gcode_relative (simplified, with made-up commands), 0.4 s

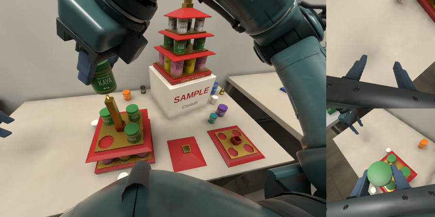R 334 77 1103, 33 58 -74, 87 -49 0, 47. L 412 457 907, 9 -15 -98, -86 -50 0, 61. Base. Head -10 44. Camera 110 -14 1197, 71 -12 -69, -17 -99 0

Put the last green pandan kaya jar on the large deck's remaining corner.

T1 G91 G1 X-2.0 Y57.2 Z-82.0 A0.0 B0.0 C0.0 S36.0
